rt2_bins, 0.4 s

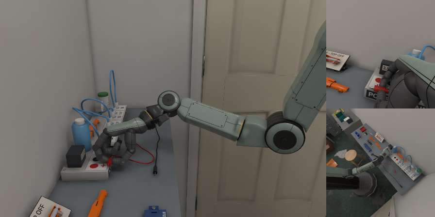R 602 307 25, -2 55 -83, 82 48 30, 0, tips 21 45 128, 25 69 130, 8 53 79, -14 50 71. Base. Camera 106 768 467, 51 -77 -37, -84 -55 0

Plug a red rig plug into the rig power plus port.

0 128 128 138 128 128 128 255 127 123 131 127 132 131 128 129 125 128 129 125 128 128 128
